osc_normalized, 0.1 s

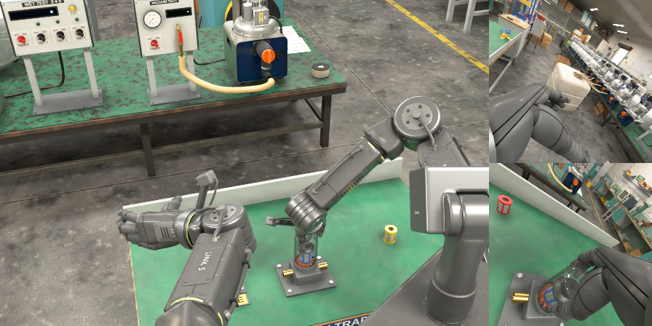R 484 -178 117, -1 2 -100, 54 -84 -2, 50, tips 13 9 105, 18 70 105, 3 72 105, -11 67 102, -23 67 91. L 505 211 446, 84 -42 -34, -42 -90 8, 81, tips 13 10 103, 18 -89 104, 3 -89 105, -11 -90 102, -24 -88 86. Base. Camera -161 595 1058, 61 -55 -57, -69 -72 -3

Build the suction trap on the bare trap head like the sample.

[-0.001, -0.003, 0.002, 0.001, 0.001, -0.203, 0.14, 0.000, 0.000, 0.000, 0.000, 0.000, 0.000, 0.000, 0.000, 0.000, 0.000, 0.000, 0.000, 0.000, 0.000, 0.000, 0.001, 0.003, -0.001, 0.000, 0.000, 0.000, -1.00, 0.000, 0.000, 0.000, 0.000, 0.000, 0.000, 0.000, 0.000, 0.000, 0.000, 0.000, 0.000, 0.000, 0.000, 0.000, 0.000, 0.000, 0.000]
